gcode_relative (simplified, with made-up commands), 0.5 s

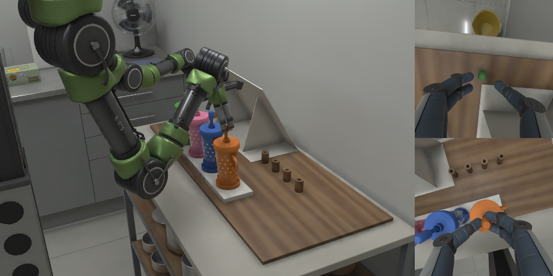R 506 0 1129, 24 -4 -97, -18 -98 -1, 6, tips 0 -11 144, 12 10 146, -12 14 145. L 658 553 964, 0 0 -100, 100 0 0, 36, tips 0 27 146, 12 -26 146, -12 -26 146. Base. Camera -38 -1155 1698, 35 83 -43, 91 -40 -4

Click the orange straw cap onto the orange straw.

T1 G91 G1 X1.0 Y0.0 Z11.0 A0.0 B0.0 C0.0 S0.0
T1 M100 (thumb) 0.0 -3.0 1.9
T1 M100 (index) 0.0 2.5 1.7
T2 G91 G1 X0.0 Y0.0 Z0.0 A0.0 B0.0 C0.0 S35.9
